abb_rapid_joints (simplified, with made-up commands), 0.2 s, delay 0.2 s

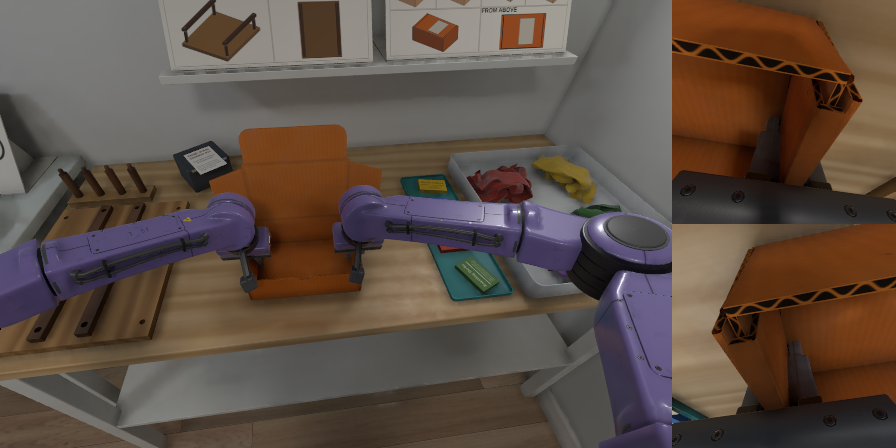R joints 90 34 80 96 -88 -84 93, 584 -105 843, 38 -1 -93, 1 100 0, 13. L joints 92 35 77 96 -87 -80 88, 591 116 843, 38 -1 -93, 2 100 0, 14. Torso joints 686. Base. Head -7 46. Camera 132 -10 1404, 69 -8 -72, -12 -99 0
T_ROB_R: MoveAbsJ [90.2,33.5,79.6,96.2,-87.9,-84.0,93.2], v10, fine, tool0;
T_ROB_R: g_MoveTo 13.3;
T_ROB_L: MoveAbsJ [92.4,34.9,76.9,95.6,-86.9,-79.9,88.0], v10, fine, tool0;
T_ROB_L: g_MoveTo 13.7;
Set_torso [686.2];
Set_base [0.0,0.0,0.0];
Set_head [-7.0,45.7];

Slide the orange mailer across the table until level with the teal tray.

T_ROB_R: MoveAbsJ [90.4,33.9,79.6,97.2,-87.8,-84.3,93.2], v150, fine, tool0;
T_ROB_R: g_MoveTo 3.7;
T_ROB_L: MoveAbsJ [92.7,35.4,76.8,96.9,-87.4,-79.9,88.6], v150, fine, tool0;
T_ROB_L: g_MoveTo 10.0;
Set_base [70.9,0.0,0.0];
Set_head [-7.1,45.7];
